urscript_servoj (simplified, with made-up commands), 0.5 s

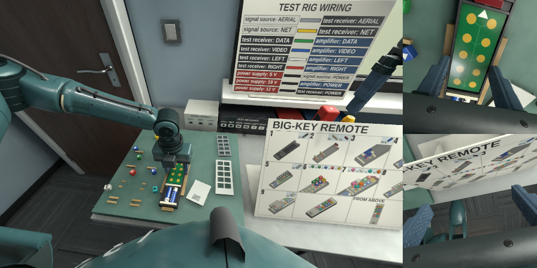R joints 126 63 -93 106 -65 113 -133, 379 -307 346, 1 1 -100, 0 -100 -1, 110. L joints 103 35 -120 116 90 -66 78, 387 129 54, 0 0 -100, 0 -100 0, 56. Torso joints 323. Base. Camera 111 10 496, 72 9 -68, 12 -99 0
right: servoj([2.1906, 1.1030, -1.6159, 1.8445, -1.1410, 1.9635, -2.3169])
right: rq_move(0)
left: servoj([1.7956, 0.6062, -2.0902, 2.0171, 1.5733, -1.1455, 1.3641])
left: rq_move(126)
set_torso([0.323])
set_base([0.000, 0.000, 0.0000])

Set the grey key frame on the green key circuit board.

left: servoj([1.8392, 0.6240, -2.0538, 2.0350, 1.6264, -1.1911, 1.3494])
set_base([0.000, 0.000, 0.0002])
